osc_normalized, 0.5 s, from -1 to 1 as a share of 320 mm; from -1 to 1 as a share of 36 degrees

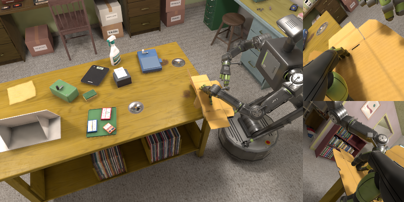R 326 -100 804, 26 53 -81, 33 74 59, 76, tips 15 1 124, 23 92 126, 6 92 126, -10 40 66, -22 39 60. L 482 -40 762, -2 -1 -100, 3 100 -2, 96, tips 14 31 111, 21 -121 114, 4 -125 112, -13 -125 109, -29 -120 89. Base. Camera 1103 1046 2125, -11 -64 -76, -98 20 -3

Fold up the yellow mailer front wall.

[-0.095, 0.012, -0.200, 0.159, -0.069, -0.156, -0.51, 0.000, 0.003, 0.001, 0.000, -0.003, 0.000, 0.000, 0.001, -0.001, 0.000, 0.003, -0.002, 0.000, 0.000, 0.000, 0.000, 0.000, 0.000, 0.000, 0.000, 0.000, -1.00, 0.002, -0.007, 0.003, 0.000, 0.002, 0.001, 0.000, 0.000, 0.000, 0.000, 0.000, 0.000, 0.000, 0.000, 0.000, 0.000, 0.000, 0.000]
